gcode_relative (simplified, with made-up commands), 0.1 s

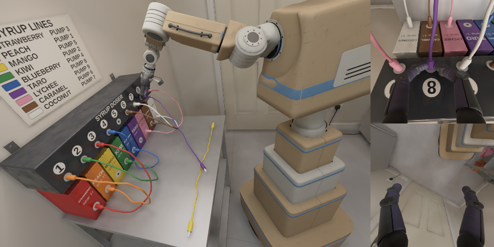R 271 -347 284, 0 0 -100, 0 100 0, 126, tips 0 -74 146, 0 74 147. L 434 663 240, 24 47 -85, -88 47 1, 7, tips 0 9 145, 0 -15 145. Base. Camera -477 569 609, 82 -8 -57, -25 -94 -22

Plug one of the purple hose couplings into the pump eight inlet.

T1 G91 G1 X0.2 Y0.6 Z0.1
T2 G91 G1 X-1.8 Y-2.5 Z-0.3 A0.0 B0.0 C0.0 S0.0
